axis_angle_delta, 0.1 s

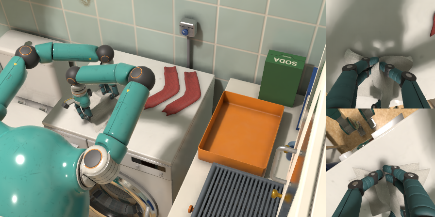R 409 34 884, 2 -2 -100, 49 87 0, 0, tips 0 -3 145, 12 12 146, -12 16 146. L 555 -6 884, -2 1 -100, -38 -93 0, 1, tips 0 5 143, 12 -12 145, -12 -14 145. Base. Camera -564 -744 2181, 63 28 -72, 37 -93 -3

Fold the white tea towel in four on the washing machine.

right position: 0.0 -0.2 2.4; rotation: 0.00 0.00 1.00 3.0; thumb: 0.0 2.9 -2.1; index: 0.0 -2.4 -1.1; middle: 0.0 -2.3 -1.0
left position: -0.1 -0.1 2.5; rotation: -0.30 -0.09 0.95 1.6; gripper: 0.0; thumb: 0.0 -2.5 -1.6; index: 0.0 2.1 -1.0; middle: 0.0 2.1 -1.0
base: 0.0 0.0 0.0
